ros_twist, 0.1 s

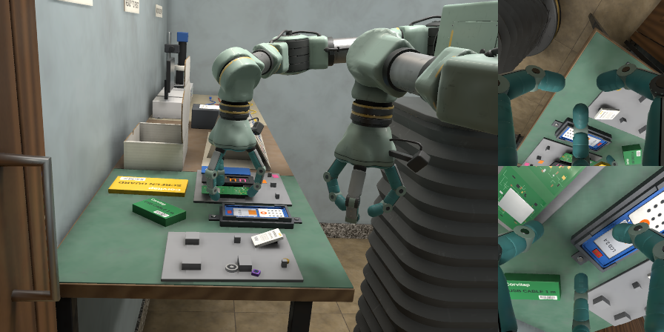R 548 -21 917, 0 0 -100, -34 94 0, 78, tips 0 -51 147, 39 22 147, -38 22 147. L 359 215 965, 0 0 -100, 47 88 0, 36, tips 0 26 133, 22 -13 133, -22 -13 133. Base. Camera 599 846 1235, -10 -95 -29, -99 8 7

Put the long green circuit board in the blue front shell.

right_twist: {linear: {x: -0.006, y: -0.046, z: 0.005}, angular: {x: 0.01, y: -0.01, z: -0.24}}
right_gripper: {position: 0.073}
right_thumb: {thumb_x: 0.000, thumb_y: -0.045, thumb_z: 0.000}
right_index: {index_x: 0.013, index_y: 0.006, index_z: 0.000}
right_middle: {middle_x: -0.013, middle_y: 0.000, middle_z: 0.000}
left_twist: {linear: {x: 0.000, y: 0.000, z: 0.000}, angular: {x: 0.00, y: 0.00, z: 0.00}}
left_gripper: {position: 0.036}
left_thumb: {thumb_x: 0.000, thumb_y: 0.000, thumb_z: 0.000}
left_index: {index_x: 0.000, index_y: 0.000, index_z: 0.000}
left_middle: {middle_x: 0.000, middle_y: 0.000, middle_z: 0.000}
cmd_vel: {linear: {x: 0.000, y: 0.000}, angular: {z: 0.00}}
